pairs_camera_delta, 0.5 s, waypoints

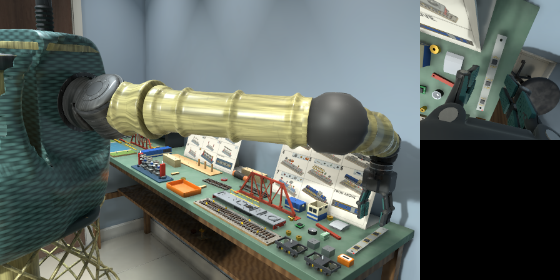R 508 234 1043, -3 97 23, 65 19 -74, 54. Base. Camera 529, 3 -97 -22

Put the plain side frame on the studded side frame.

position x=-1 y=+41 z=+5 rotation rx=+0.1 ry=-0.9 rz=-0.3 grip=-25 | base forward=+0 left=+0 turn_left=+0.0
